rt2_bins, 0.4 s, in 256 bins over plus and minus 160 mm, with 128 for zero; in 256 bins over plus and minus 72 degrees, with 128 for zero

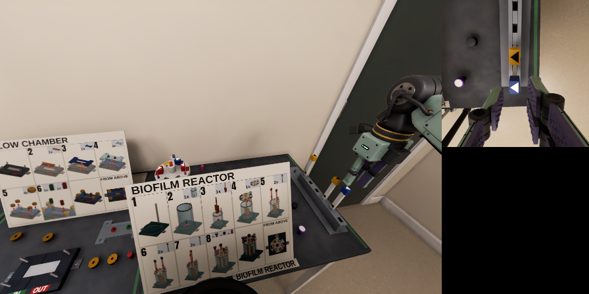R 540 -395 205, 0 0 -100, 14 -99 0, 26. Base. Camera 243 0 543, 80 0 -60, 0 -100 0

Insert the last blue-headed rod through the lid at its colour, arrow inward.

0 128 128 117 128 128 128 199 128 128 128
